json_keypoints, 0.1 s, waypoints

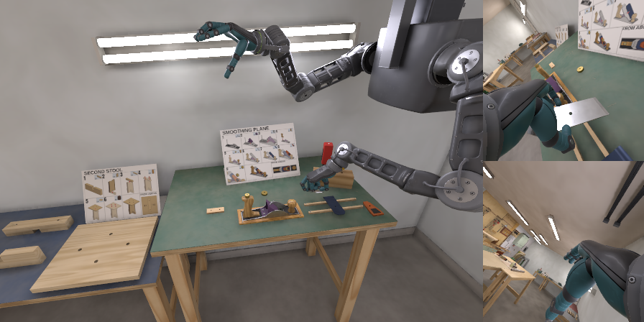R 720 127 651, 75 34 -57, 52 24 82, 96, tips 15 -12 123, 21 106 124, 4 106 125, -13 107 122. L 348 47 90, 0 0 -100, -99 13 0, 28, tips 17 -18 107, 16 -76 108, 6 -45 63, -10 -43 56. Base. Camera 721 790 680, -7 -88 -47, -99 11 -5
{"right": {"points": [630.5, 85.2, 719.3, 689.9, 112.6, 603.2, 749.9, 140.5, 698.5], "thumb": [15.0, -12.1, 123.1], "index": [21.1, 105.7, 124.2], "middle": [4.0, 106.4, 125.3], "ring": [-12.5, 106.7, 121.6]}, "left": {"points": [348.4, 47.0, 210.0, 324.6, 49.9, 90.0, 372.4, 43.4, 90.0], "thumb": [16.6, -17.5, 107.5], "index": [16.3, -76.3, 108.3], "middle": [6.4, -45.2, 63.3], "ring": [-9.9, -42.9, 56.1]}, "base": [0.0, 0.0, 0.000]}

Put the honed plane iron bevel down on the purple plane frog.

{"right": {"points": [630.3, 84.8, 719.8, 690.6, 112.2, 604.1, 749.6, 140.8, 699.8], "thumb": [14.9, -12.0, 123.1], "index": [21.1, 105.6, 124.2], "middle": [3.9, 106.3, 125.3], "ring": [-12.6, 106.7, 121.6]}, "left": {"points": [348.5, 46.2, 210.6, 332.1, 47.9, 90.6, 364.9, 43.4, 90.6], "thumb": [16.6, -25.1, 105.6], "index": [17.5, -68.0, 105.4], "middle": [6.4, -45.2, 63.1], "ring": [-9.9, -42.9, 56.7]}, "base": [-56.3, 0.0, 0.000]}
